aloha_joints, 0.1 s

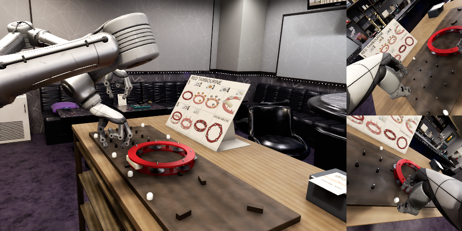R joints 107 27 -87 111 -107 95 -53, 483 38 67, 1 -1 -100, 93 -37 1, 41, tips 14 22 134, 25 79 135, 7 79 135, -11 44 71. L joints 114 92 -105 135 80 -50 52, 560 277 192, 0 0 -100, -94 35 0, 36, tips 14 -25 134, 26 -77 136, 7 -76 135, -11 -43 71. Torso joints 585. Camera 283 -794 376, 44 87 -24, 89 -45 3
[1.996, 1.606, -1.837, 2.350, 1.392, -0.873, 0.902, 0.34, 0.014, -0.025, 0.134, 0.026, -0.077, 0.136, 0.007, -0.076, 0.135, -0.011, -0.043, 0.071, 1.860, 0.479, -1.525, 1.938, -1.873, 1.652, -0.930, 0.40, 0.014, 0.022, 0.134, 0.025, 0.079, 0.135, 0.007, 0.079, 0.135, -0.011, 0.044, 0.071, 0.585]

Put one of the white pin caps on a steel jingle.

[1.996, 1.607, -1.837, 2.351, 1.391, -0.873, 0.902, 0.35, 0.014, -0.024, 0.134, 0.026, -0.077, 0.136, 0.007, -0.076, 0.135, -0.011, -0.043, 0.071, 1.839, 0.474, -1.535, 1.945, -1.896, 1.630, -0.933, 0.40, 0.014, 0.022, 0.134, 0.025, 0.080, 0.135, 0.006, 0.079, 0.135, -0.011, 0.044, 0.072, 0.585]
